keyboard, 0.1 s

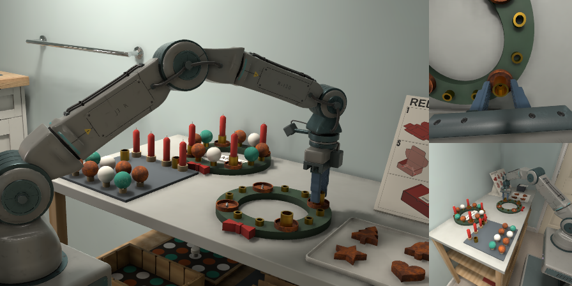R 262 445 1125, 1 100 0, 53 -1 85, 36. Base. Camera 491, 1 28 96, 100 -3 0

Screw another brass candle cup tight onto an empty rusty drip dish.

-
